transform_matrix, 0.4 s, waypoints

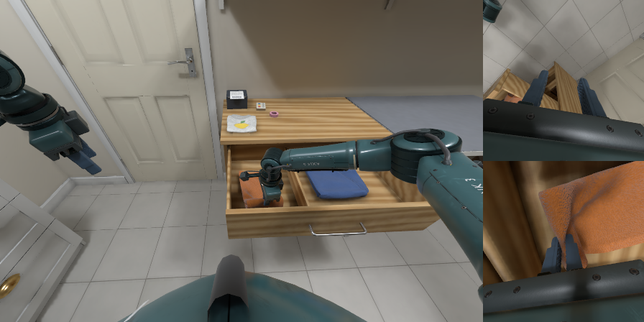R 490 -117 68, 4 0 -100, 99 9 4, 9. L 430 332 342, 20 -1 -98, 80 58 16, 49. Base. Head -3 41. Camera 113 -4 604, 75 -4 -66, -5 -100 0
right matrix: -0.093 0.995 0.038 0.490 0.996 0.093 -0.002 -0.117 -0.006 0.038 -0.999 0.068; gripper: 0.009
left matrix: -0.564 0.802 0.197 0.430 0.817 0.577 -0.006 0.332 -0.119 0.157 -0.980 0.342; gripper: 0.049
base: 0.000 0.000 0.000
head: -0.052 0.722

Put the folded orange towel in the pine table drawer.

right matrix: -0.092 0.996 0.010 0.488 0.996 0.092 -0.005 -0.117 -0.006 0.009 -1.000 0.058; gripper: 0.006
left matrix: -0.564 0.802 0.197 0.430 0.817 0.577 -0.006 0.331 -0.119 0.157 -0.980 0.343
